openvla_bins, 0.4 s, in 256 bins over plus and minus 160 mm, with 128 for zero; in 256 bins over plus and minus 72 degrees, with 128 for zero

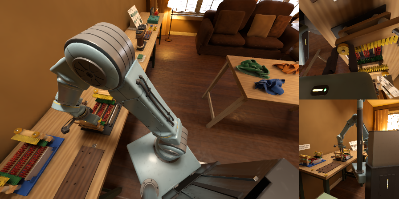R -325 124 556, 0 58 81, -94 -28 20, 27. Camera 1463, 0 -59 -81

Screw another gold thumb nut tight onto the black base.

135 124 131 128 182 202 3
